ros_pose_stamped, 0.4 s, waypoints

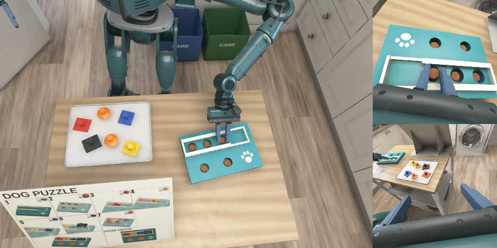R 288 -392 243, 68 53 -51, 62 -79 0, 110. L 510 401 49, 70 13 -70, 18 -98 1, 22. Base. Camera 833 237 876, -41 3 -91, -8 99 7
right_pose: {position: {x: 0.2884, y: -0.3920, z: 0.2430}, orientation: {x: -0.823, y: -0.283, z: -0.466, w: 0.160}}
right_gripper: {position: 0.1100}
left_pose: {position: {x: 0.5099, y: 0.4007, z: 0.0490}, orientation: {x: -0.919, y: -0.087, z: -0.383, w: 0.032}}
left_gripper: {position: 0.0223}
base: {forward: 0.0000, left: 0.0000, turn_left: 0.000}

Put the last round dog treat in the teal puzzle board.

right_pose: {position: {x: 0.2884, y: -0.3920, z: 0.2430}, orientation: {x: -0.822, y: -0.284, z: -0.467, w: 0.160}}
left_pose: {position: {x: 0.5096, y: 0.4008, z: 0.0470}, orientation: {x: -0.919, y: -0.087, z: -0.383, w: 0.032}}
left_gripper: {position: 0.0000}
base: {forward: -0.0001, left: 0.0000, turn_left: 0.000}
